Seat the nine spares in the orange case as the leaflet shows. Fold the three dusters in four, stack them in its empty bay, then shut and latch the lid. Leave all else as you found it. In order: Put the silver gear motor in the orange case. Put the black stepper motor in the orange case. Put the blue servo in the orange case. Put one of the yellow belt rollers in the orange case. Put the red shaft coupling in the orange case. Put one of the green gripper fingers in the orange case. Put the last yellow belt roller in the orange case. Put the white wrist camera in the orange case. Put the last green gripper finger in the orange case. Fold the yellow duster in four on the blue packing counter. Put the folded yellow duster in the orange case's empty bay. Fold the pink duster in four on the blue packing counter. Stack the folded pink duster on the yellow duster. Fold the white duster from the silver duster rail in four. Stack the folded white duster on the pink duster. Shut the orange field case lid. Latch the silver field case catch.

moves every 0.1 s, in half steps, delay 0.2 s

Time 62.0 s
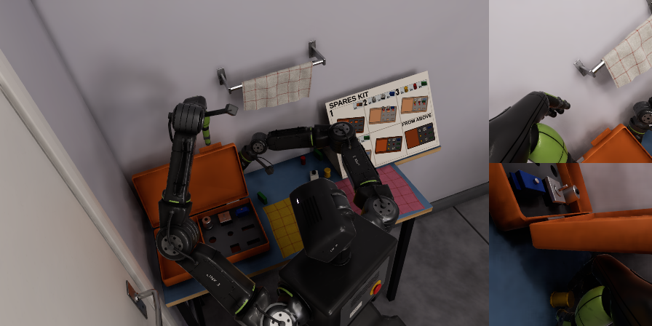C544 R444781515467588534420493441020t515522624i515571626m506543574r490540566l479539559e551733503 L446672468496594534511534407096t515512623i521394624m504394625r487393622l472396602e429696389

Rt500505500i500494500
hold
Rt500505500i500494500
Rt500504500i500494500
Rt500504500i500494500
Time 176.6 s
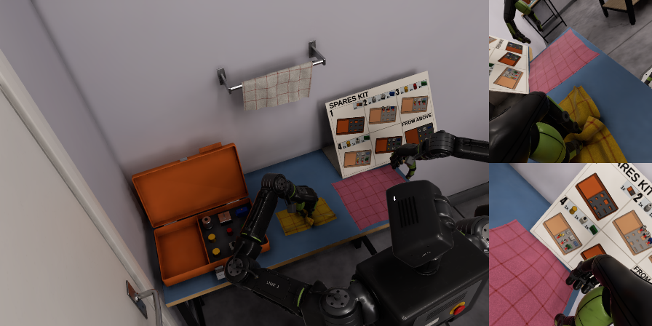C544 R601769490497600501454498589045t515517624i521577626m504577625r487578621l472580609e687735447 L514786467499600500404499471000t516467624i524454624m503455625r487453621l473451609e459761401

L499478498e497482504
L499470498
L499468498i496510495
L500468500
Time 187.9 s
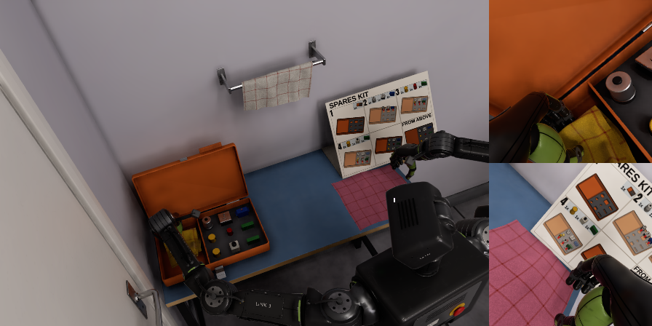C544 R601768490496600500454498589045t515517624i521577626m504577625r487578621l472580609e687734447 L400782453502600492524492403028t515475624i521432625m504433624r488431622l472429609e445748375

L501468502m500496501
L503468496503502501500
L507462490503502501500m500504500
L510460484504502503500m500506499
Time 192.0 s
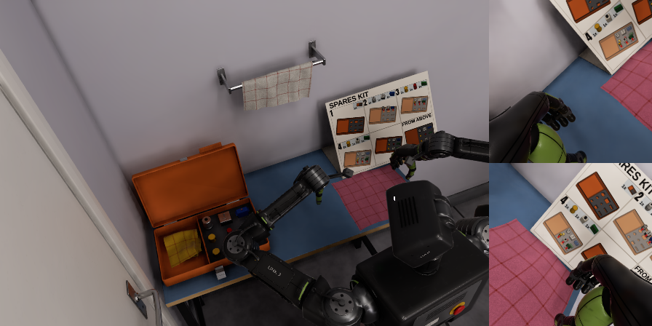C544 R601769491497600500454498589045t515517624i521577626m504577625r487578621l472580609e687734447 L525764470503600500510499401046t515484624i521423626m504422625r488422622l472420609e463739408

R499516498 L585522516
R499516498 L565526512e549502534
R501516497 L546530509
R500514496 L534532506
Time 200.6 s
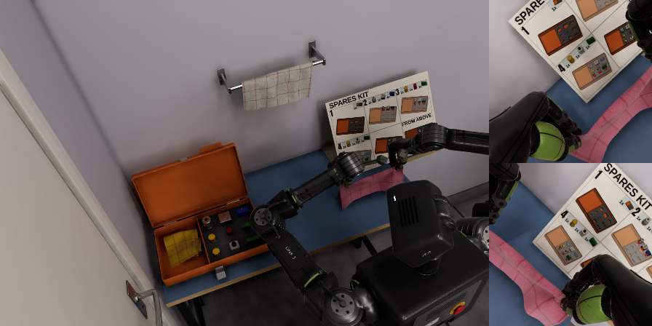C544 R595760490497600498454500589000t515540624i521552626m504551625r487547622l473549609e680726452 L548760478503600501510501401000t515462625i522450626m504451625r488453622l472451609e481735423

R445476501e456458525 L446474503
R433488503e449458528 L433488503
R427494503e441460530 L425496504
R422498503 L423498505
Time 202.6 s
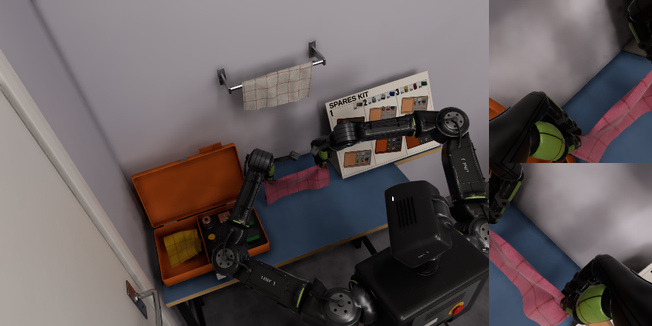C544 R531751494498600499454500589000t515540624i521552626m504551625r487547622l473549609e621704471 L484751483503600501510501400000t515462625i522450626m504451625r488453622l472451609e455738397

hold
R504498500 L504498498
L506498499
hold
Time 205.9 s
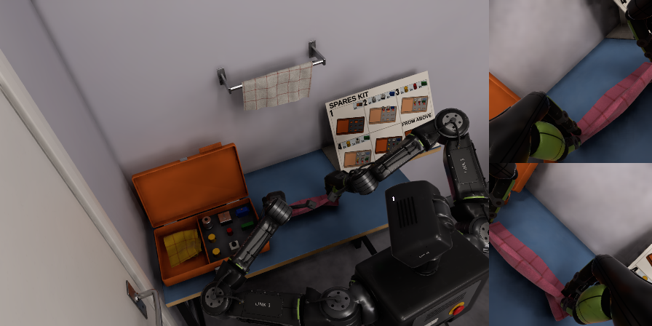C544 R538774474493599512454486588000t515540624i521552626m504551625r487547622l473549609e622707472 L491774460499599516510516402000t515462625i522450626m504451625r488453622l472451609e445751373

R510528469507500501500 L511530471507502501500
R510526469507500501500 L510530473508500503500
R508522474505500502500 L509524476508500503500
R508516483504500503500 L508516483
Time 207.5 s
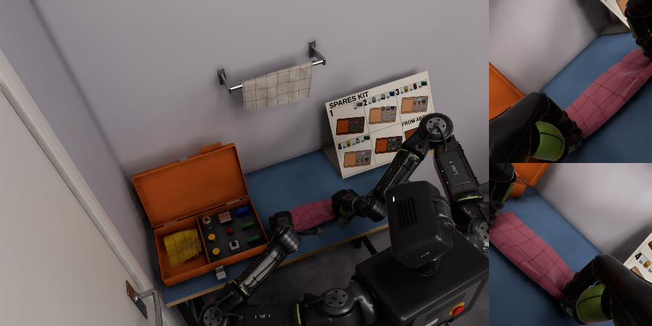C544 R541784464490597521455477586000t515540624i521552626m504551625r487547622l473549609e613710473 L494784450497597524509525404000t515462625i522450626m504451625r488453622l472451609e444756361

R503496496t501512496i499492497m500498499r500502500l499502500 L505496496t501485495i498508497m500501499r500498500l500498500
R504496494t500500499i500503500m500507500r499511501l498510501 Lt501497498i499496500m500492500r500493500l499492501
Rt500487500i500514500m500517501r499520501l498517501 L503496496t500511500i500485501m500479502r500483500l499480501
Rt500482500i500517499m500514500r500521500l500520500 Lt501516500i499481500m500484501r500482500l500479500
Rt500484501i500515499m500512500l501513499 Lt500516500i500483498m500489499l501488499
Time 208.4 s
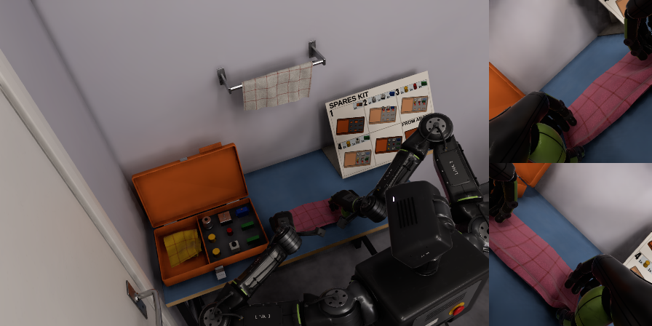C544 R542784463490597521455477586031t515524624i521570625m504569625r487571622l472571610e613710473 L494784449497597524509525404030t515477625i521431625m504432625r488433622l472429610e444755361

Rl500501500
R504498498 L504498498
R506496493497500499500 L506496493497500499500
R507494486495500498500 L507494486493500499500
R507490481489500496500e506486495 L506490480488500497500
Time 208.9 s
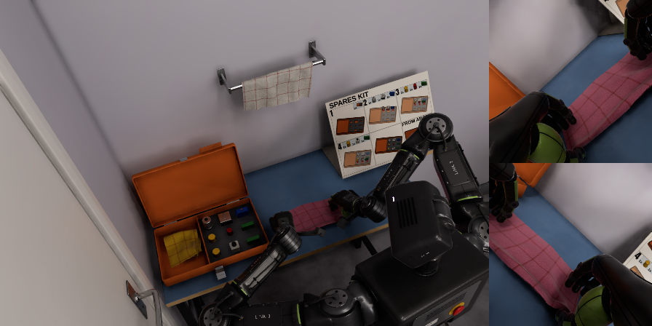C544 R542784463491597521455477586035t515522625i521572625m504571625r487572622l472574609e613710473 L494784449497597524509524403035t515478625i521429626m504429625r488429622l473426609e444755361

R508486479485500496500 L508486479485500496500
R507478486485500496500 L507478486488500497500
R505472496488500497500 L503470496490500498500
R502468504490500498500 L502466504490500498500
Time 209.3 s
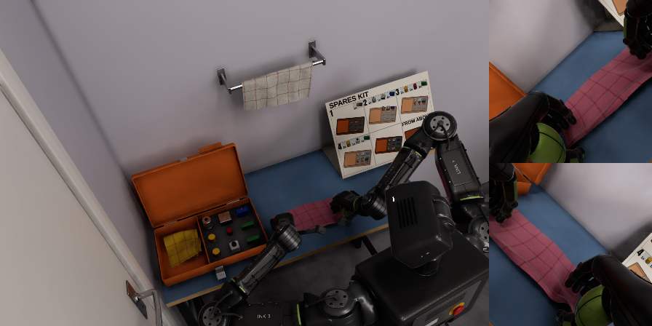C544 R543782459493599513454486588035t515522625i521572625m504571625r487572622l472574609e614708472 L496782445499599516510516402035t515478625i521429626m504429625r488429622l473426609e444753361

R501466506492500497500 L501466506489500496500
R499464507492500497500 L499464507490500498500
R499466507492500497500 L501466506490500498500e503478525
R501472506493500499500 L503472505493500499500e503478521
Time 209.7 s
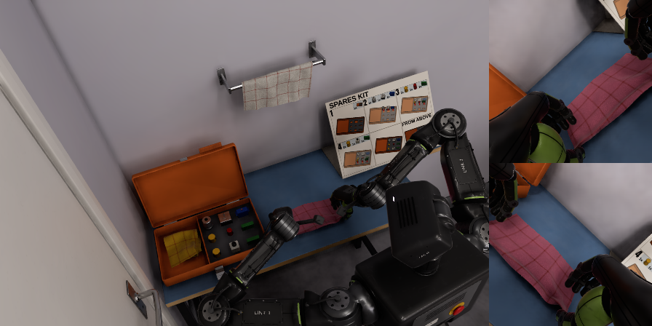C544 R543775459495600505454493588035t515522625i521572625m504571625r487572622l472574609e619706471 L495775445502600508510508401035t515478625i521429626m504429625r488429622l473426609e444750365

R502480504495500498500 L502480504495500498500
R503488501 L501488502
hold
hold
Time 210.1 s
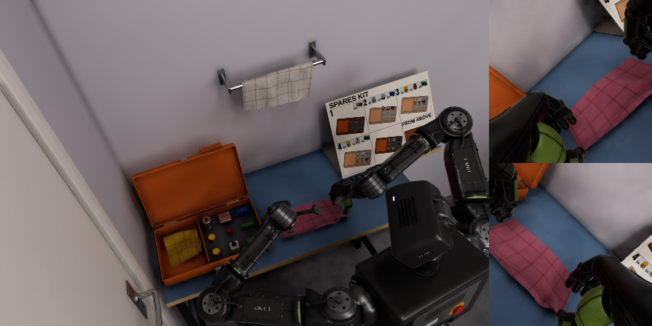C544 R543770460497600501454498589035t515522625i521572625m504571625r487572622l472574609e623704471 L496770446503600503510503401035t515478625i521429626m504429625r488429622l473426609e444747369

hold
R517492508501500502500t500494500i500506500m500506500r500506500l500506500 L505498502501506502500t500508500i500491500m500491500r500491500l500491500
R533482518504500503500 L507498506501514502500
R551470529506500504500i500504500e572496489 L513496509500524500500
R565464536509500505500e589498483 L517496512500530500500
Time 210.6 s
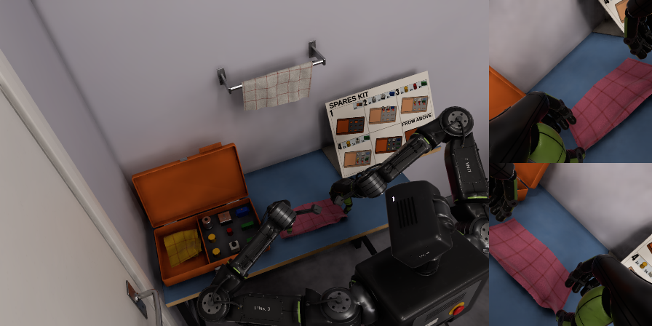C544 R544769461497600501454498589037t515521625i521573625m504573625r487573622l472575609e625704471 L495770446503600503508503400038t515480625i521426626m504427626r488427622l473424610e444746369

R572462537510500507500 L518496514501532502500
R573462539511502504500 L517496517501534502500r500499500
R571462540511502504500 L517496517500534500500
R567460539511500504500 L514496516500532500500
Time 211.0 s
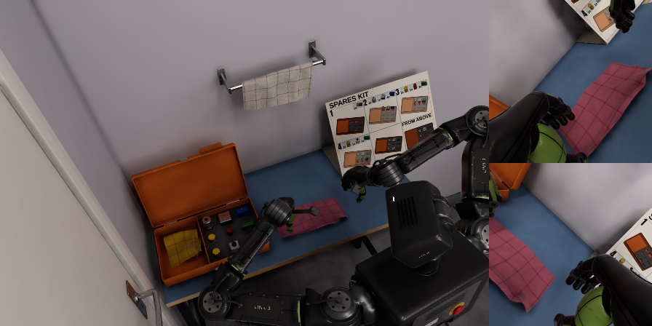C544 R556763468493600506454491588046t515516625i521577625m504577625r487577622l472580609e643705468 L498770449503600503488503401051t515486625i521420626m504420625r488420622l473417609e444747371

R562454537511500506500 L515496513500532500500
R556448536514500507500 L515498513501534502500
R549440534517498508500e564524461 L513498514501534502500
R543434535519498509500e554520464 L516498515500532500500
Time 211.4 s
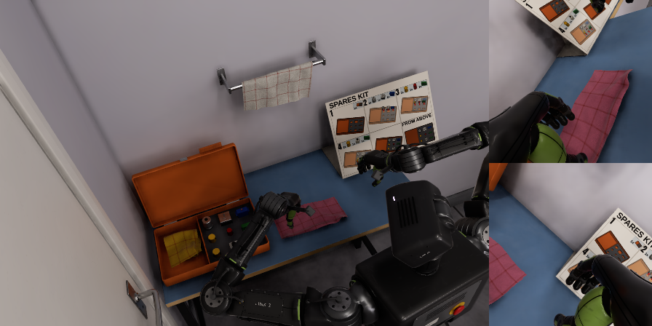C544 R570754477489598514455482587046t515516625i521577625m504577625r487577622l472580609e663711462 L501769453503600501463503407052t515486625i521420626m504420625r488419622l473417609e445749375

R538430535522498510500 L516500515500532500500
R538430535522498510500 L516502515501534502500
R538432535520498510500 L518510514501534502500
R538430535520498510500 L520514515500532500500
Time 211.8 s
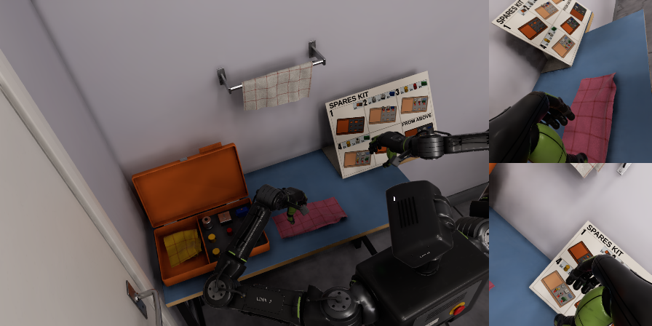C544 R579740485482594527455467583046t515516625i521577625m504577625r487577622l472580609e675716454 L504769456503600501441502419052t515486625i521420626m504420625r488419622l473417609e447750381

R538430535522498510500 L520516515500532500500
R538432535522498510500 L520516515501532502500
R538432535520498510500 L520516515501532502500
R538432533520498510500 L520516515501534502500
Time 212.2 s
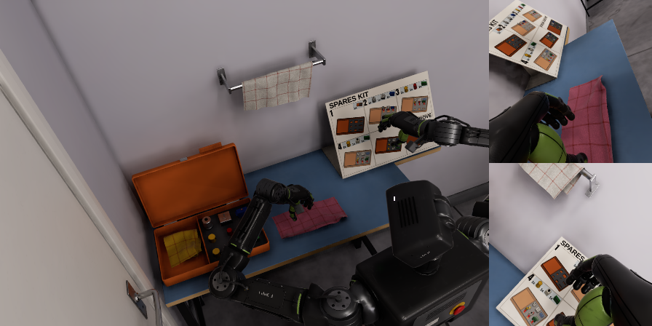C544 R587725494474587541457452576046t515516625i521577625m504577625r487577622l472580609e682723449 L509772459502600500423502436052t515486625i521420626m504420625r488419622l473417609e450753388

R538432533522498510500 L520518515501534502500
R538434533522500510500 L520516515500532500500
R530446526518500509500 L516512510500526500500
R522460518512498507500 L510508507501518502500
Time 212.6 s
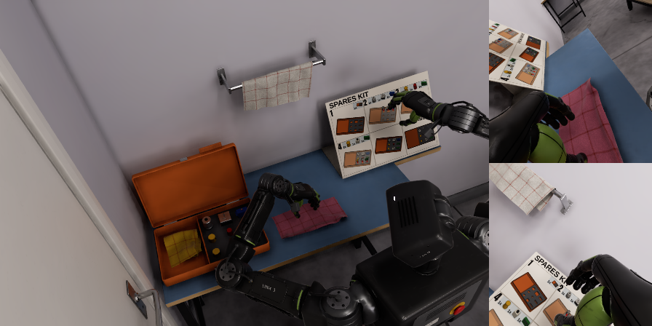C544 R595711502467578554460437567046t515516625i521577625m504577625r487577622l472580609e686727446 L513776463501600500409501458052t515486625i521420626m504420625r488419622l473417609e455755395

R511478508 L504504503
R500492500503500501500 L502498499500502500500
hold
R498498496
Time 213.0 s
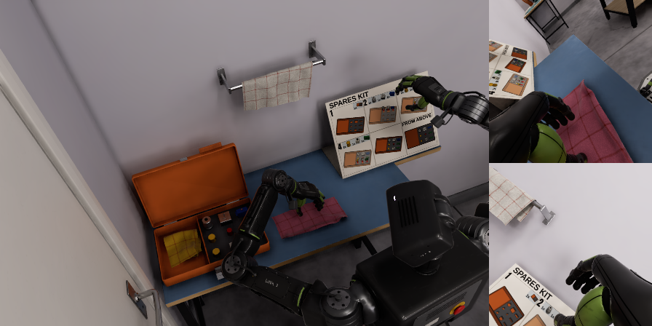C544 R600702507463571560462429560046t515516625i521577625m504577625r487578622l472580609e687729445 L516779465500600500404500471052t515486625i521420626m504420625r488419622l473417609e458756400

hold
hold
R498496496 L496498497
R496496495 L495498498
hold
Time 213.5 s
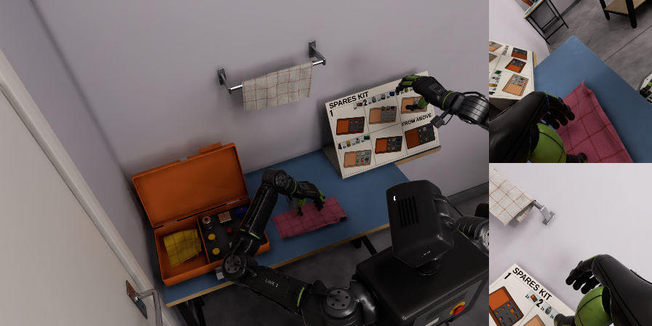C544 R600702507463571560463429560046t515516625i521577625m504577625r487578622l472580609e687729445 L516778465500600500404500471052t515486625i521420626m504420625r488419622l473417609e458756400

hold
R498498496
hold
L499502498
L499508498
L499516498502500499500
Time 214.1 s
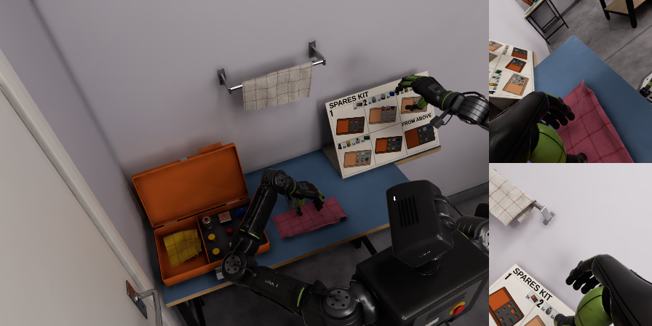C544 R600702507463571560463429560046t515516625i521577625m504577625r487578622l472580609e687729445 L515778465500600500404500471052t515486625i521420626m504420625r488419622l473417609e458756400

L501522497
L501524497501500497500e497508493
L499520498
L499512498
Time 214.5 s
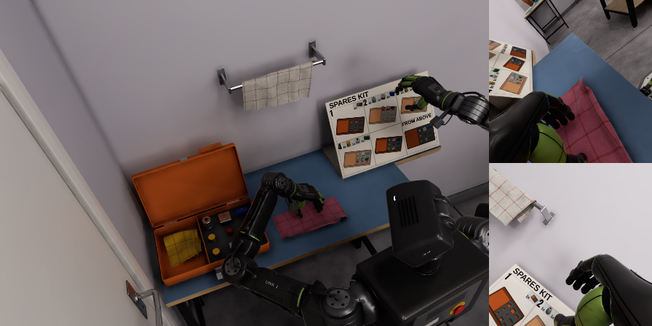C544 R600702507463571560463429560046t515516625i521577625m504577625r487578622l472580609e687729445 L515781465501600500404501471052t515486625i521420626m504420625r488419622l473417609e458758399

hold
L499500498
hold
hold
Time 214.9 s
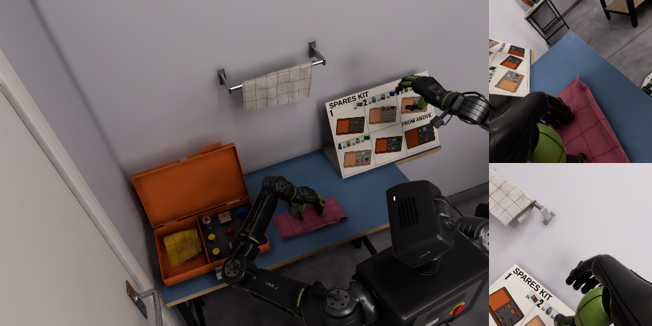C544 R600702507463571560463429560046t515516625i521577625m504577625r487578622l472580609e687729445 L516785465502600500404502471052t515486625i521420626m504420625r488419622l473417609e457759398

L499500498
L499504498
L499506498
L499504498
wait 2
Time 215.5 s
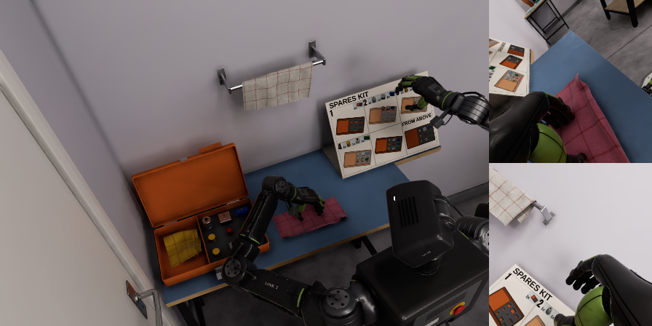C544 R600702506463571560463429560046t515516625i521577625m504577625r487578622l472580609e687729445 L516786465502600501404502471052t515486625i521420626m504420625r488419622l473417609e457759398

Lt500495500i500505500m500505500r500505500l500504500
hold
Li500505500m500505500r500505500l500504500
Lt500495500i500506500m500505500r500506500l500504500
Lt500495500i500506500m500505500r500506500l500504500
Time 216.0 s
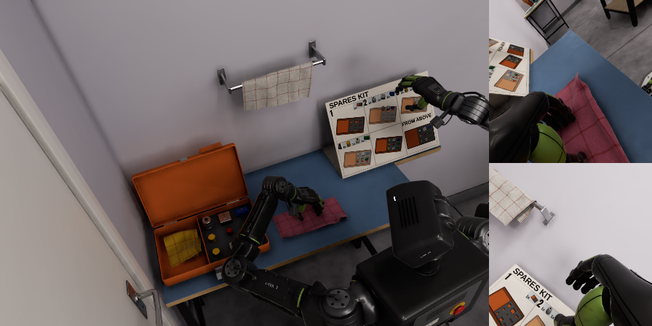C544 R600702506463571560463429560046t515516625i521577625m504577625r487578622l472580609e687729445 L515786465501600501404501471045t515484625i521424626m504424625r488424622l473421609e457759398

Lt500495500i500506500m500505500r500506500l500504500
Lt501494500i500506500m500505500r500506500l500504500
Lt501494500i500506500m500505500r500506500l500504500
Lt501494500i500506500m500505500r500506500l500504500
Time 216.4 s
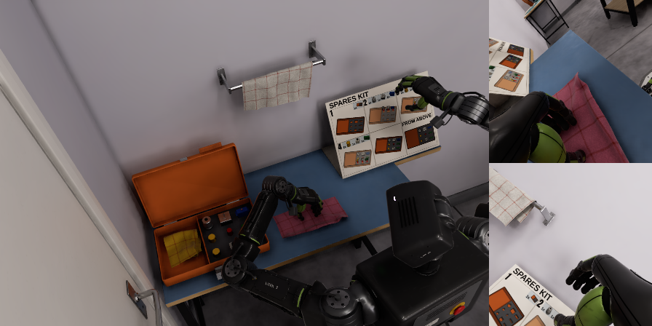C544 R600702506463571560463429560046t515516625i521577625m504577625r487578622l472580609e687729445 L515786465501600501404501471036t514481625i521431626m504430625r488431622l473426609e457759398

Lt500493500i500506500m500505500r500506500l500505500
Lt500493500i500506500m500505500r500506500l500505500
Lt500492500i500506500m500506500r500506500l500505500
Lt501492500i500506500m500506500r500506500l500505500
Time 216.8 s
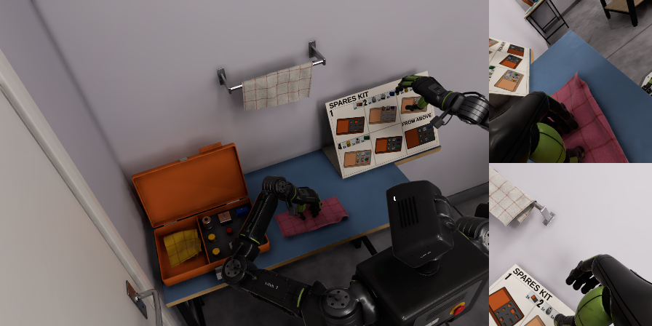C544 R600702506463571560463429560046t515516625i521577625m504577625r487578622l472580609e687729445 L515786465501600501404501471025t515477625i521438626m504436626r488438622l472431609e457759398

Lt501492499i500507499m500506499r500506499l500506500
Lt501492499i500507499m500506499r500506499l500506500
Lt500492499i500506499m500505500r500506500l500506500
Lt500498499i499506499m500504500l500506500
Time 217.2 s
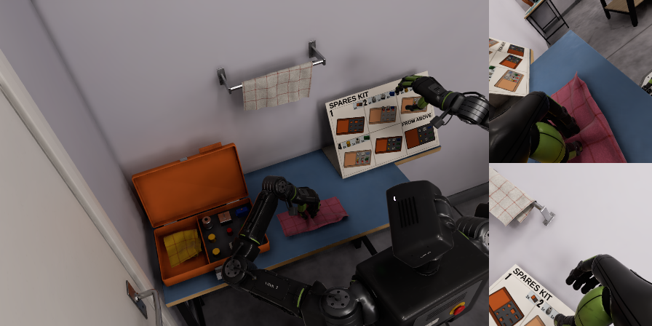C544 R600702506463571560463429560046t515516625i521577625m504577625r487578622l472580609e687729445 L515786465501600501404502471008t515468625i521446626m504444625r488446622l472439610e457759398

Li499502499m500505500r500504500l500506500
L499504498i499501499m500505500l500506500
Lt501495499i500503499m500499500l500506500
Lt502491498i500504498m500499499
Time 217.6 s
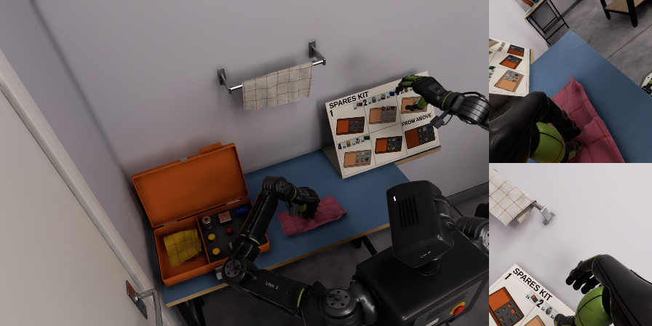C544 R600702506463571560463429560046t515516625i521577625m504577625r487578622l472580609e687729445 L516786465502600501404502471003t514468624i521450626m504450625r487452622l472446610e457759398

Lt502486497i500506498m500500499
Lt502486496
Li499505498m500502499
Lt502487496m501503499
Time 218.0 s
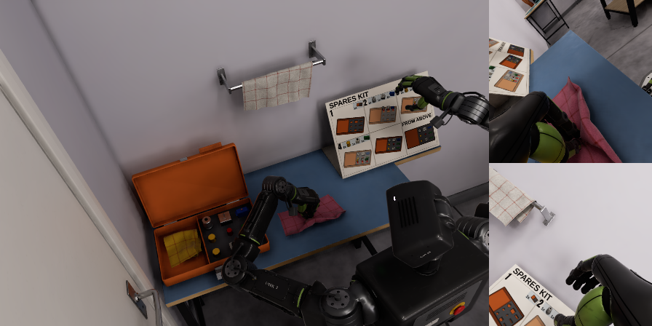C544 R600702506463571560463429560046t515516625i521577625m504577625r487578622l472580609e687729445 L515786465502600501404502471000t514466624i521452625m504450625r487453622l472451610e457759398

Li499506498m501502499r500499500l500499500
Lt501498499i500495501m500492501r499491502l498490502
Lt501515501i501477503m499476502r498474502l497476502
Lt501525500i500465501m500473501r499466501l500469500
Lt501527500m500472500r501477499
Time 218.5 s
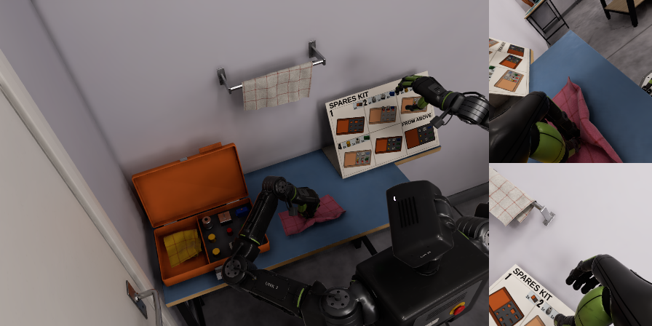C544 R600702506463571560463429560046t515516625i521577625m504577625r487578622l472580609e687729445 L516786465502600501404502471000t514465624i521451625m504448625r487450622l471449610e457759398

Lt500516499i500474494m500485498r502491498l501488498
Lt500505500i500483494m500493499r501495498l502493498
Lt500503500i500493498m500499500
Li500502502
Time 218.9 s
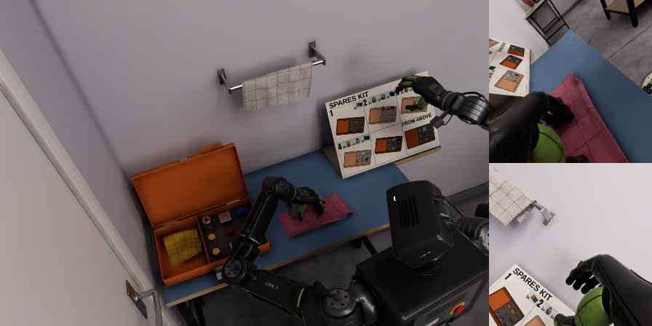C544 R600702506463571560463429560046t515516625i521577625m504577625r487578622l472580609e687729445 L516786465502600501404502471060t515490624i521415624m504416625r487420622l471417610e457760398

Li500505503
Li500505502
hold
hold
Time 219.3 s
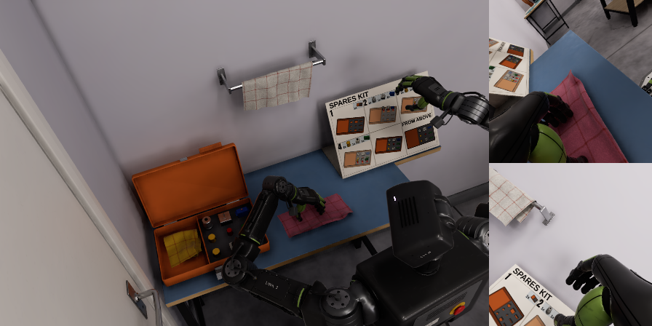C544 R600702506463571560463429560046t515516625i521577625m504577625r487578622l472580609e687729445 L516786465501600501404502471061t515490624i521413625m504415625r487416621l473414609e457759398

hold
hold
hold
Lt500503501
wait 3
Lt500498500i500501500m500501500r500505500l500505500
L496500497t501493500i500504500m500502500
L496496497t501489499i500505500m500503500
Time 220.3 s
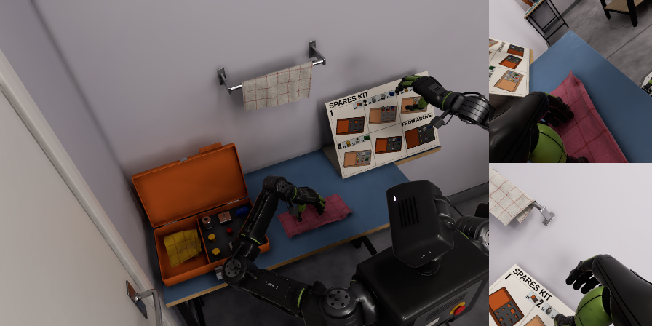C544 R600702506463571560463429560046t515516625i521577625m504577625r487578622l472580609e687729445 L516786465501600501404501471061t515491625i521416626m504415625r487416621l473414609e457759398

L499490498i500505500m500503500r500503500l500502500
L504484498t500505500i500496500m500498500r500495500l500495500
L509488496502498499500i500495500
L515494495503496501500
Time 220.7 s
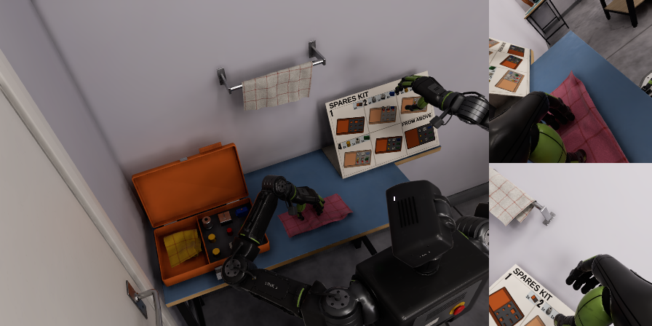C544 R600702507463571560463429560046t515516625i521577625m504577625r487578622l472580609e687729445 L515785465502600500404502471047t516481624i521421626m504418625r487421621l473419609e457759398

L517498494504496503500
L517498494504496503500
L515498495503496501500
L514500496503496501500
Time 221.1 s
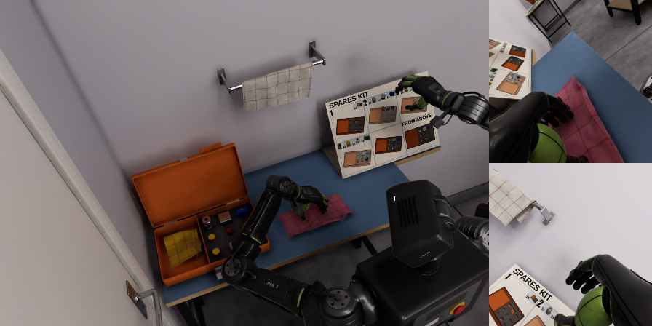C544 R600702507463571560463429560046t515516625i521577625m504577625r487578622l472580609e687729445 L518784465501600502405501469059t515490625i521416626m504415625r487415621l472414609e457759399

L509504496
L503506496
L499504498
hold
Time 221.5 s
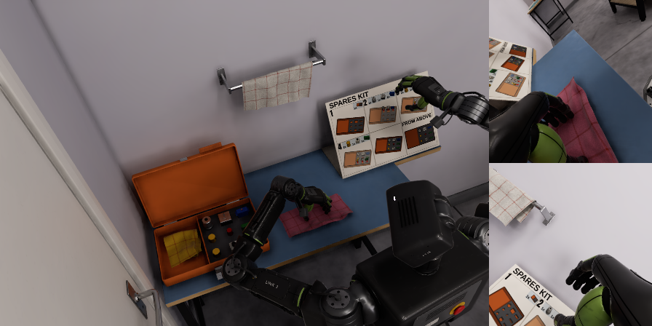C544 R600702507463571560463429560046t515516625i521577625m504577625r487578622l472580609e687729445 L521784464499600504406500466059t515490625i521416626m504415625r487415621l472414609e458759399

hold
hold
L499502498
L499506498
L499506498
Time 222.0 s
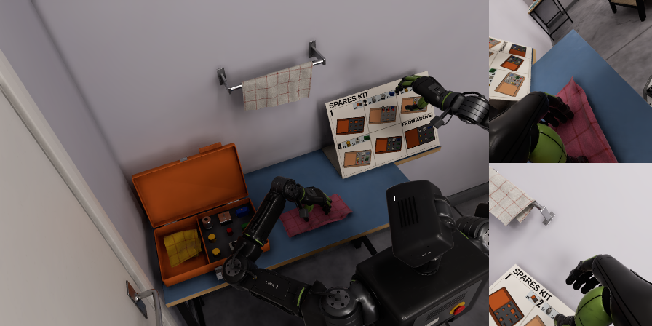C544 R600702507463571560463429560046t515516625i521577625m504577625r487578622l472580609e687729445 L521785464499600504406501466059t515490625i521416626m504415625r487415621l472414609e458759399

L499506498
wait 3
L496506497t500500499
L496508497
hold
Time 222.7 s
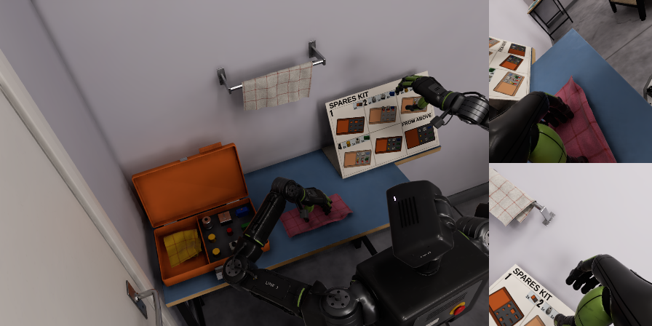C544 R600702506463571560463429560046t515516625i521577625m504577625r487578622l472580609e687729445 L521786464499600504406500466060t515490625i521416626m504415625r487415621l472414609e458760399

Lt500501500
hold
Li501500500m500501500
Lt500493501i501505500m500506500r500506500l500507500
Lt500487501i500512500m500512500r500512500l500513500
Li500512500m500512500r500512500l500513500
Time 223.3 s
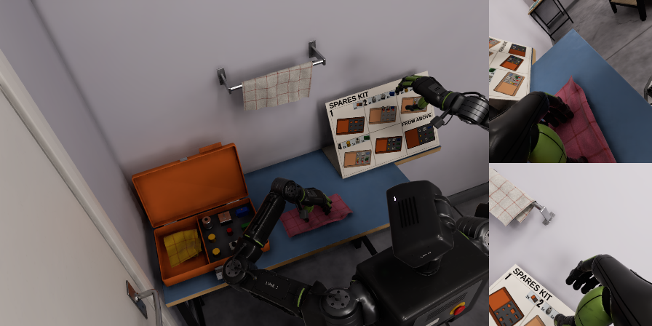C544 R600702506463571560463429560046t515516625i521577625m504577625r487578622l472580609e687729445 L521786464500600504406501466060t515491624i521416625m504415625r487415621l472414609e458760399

L499508498t500489500i500512500m500512500r500512500l500512500
Lt501489500i500508500m500505500r500505500l500505500
Lt501488500i500506500m500505500r500505500l500504500
Lt501498500i500502500m500501500r500506500l500504500
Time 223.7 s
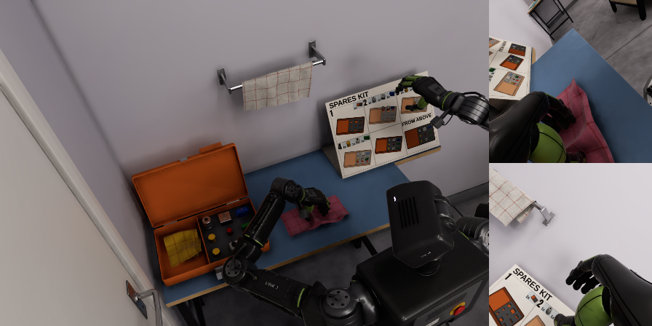C544 R600702506463571560463429560046t515516625i521577625m504577625r487578622l472580609e687729445 L521786464499600504406501466042t514483625i521426626m504427625r487427621l472427609e458760399

Lt501493498i500506499m500505499r500508500l500507500
Lt502488497i500509498m500506499r500507500l500507500
Lt502486497m500506499
hold
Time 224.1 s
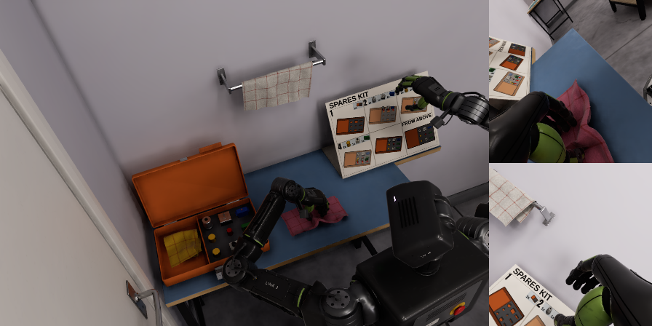C544 R600702506463571560463429560046t515516625i521577625m504577625r487578622l472580609e687729445 L521786464499600504406500466030t514478625i521433626m504434625r487437622l472435609e458760399

Lt500494499i500503500m500502500r500502500l500501500
Lt500498500r500502500l500502500
Lt500500501m500501500r500503500
Lt500502501m500501501r500503500l500503500
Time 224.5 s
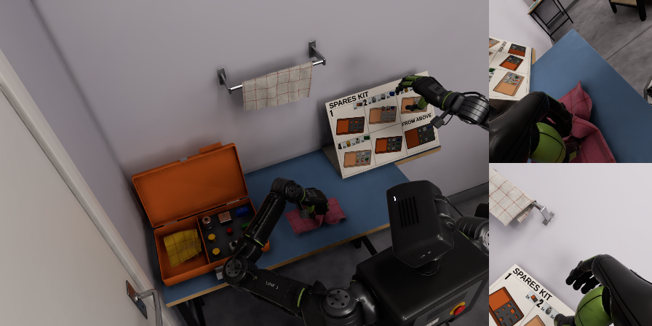C544 R600702506463571560463429560046t515516625i521577625m504577625r487578622l472580609e687729445 L522786465500600504406501466010t516465622i521441624m504440624r487441621l472440609e458760399

Lt500503501i500500501
Lm500501500r500502500
Lm500501500r500502500l501502500
hold
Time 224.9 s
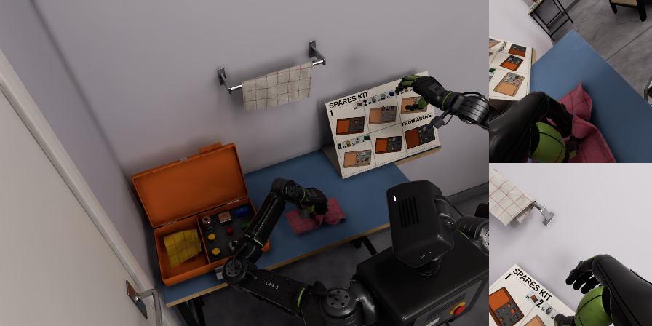C544 R600702506463571560463429560046t515516625i521577625m504577625r487578622l472580609e687729445 L522786464500600504406501466009t516465623i521442624m504441625r487445622l472443609e458760399

Lm500501500
L496506497t500495499i500503499m500503499
L496504497t501488497i500507498m500504499
Lt501483494i499509497m500505498r500501500
Li499508498m500504499l500501500
Lm500504499r500502500l500502500
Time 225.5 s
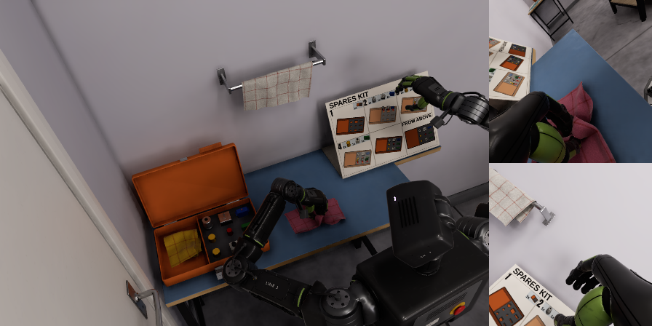C544 R600702506463571560463429560046t515516625i521577625m504577625r487578622l472580609e687729445 L521786464500600504406501466007t516465623i521444624m504443624r487447622l473445609e458760399

Lt501488496i500509497
Lm500504499r500502500l500502500
L497504499t501487496i500509497r500502500
Lt501486495i499510497m501505498r500502500l500502500
hold
Lt501485494i499510496m501505498r500502500
L497500499i499510496l500501500
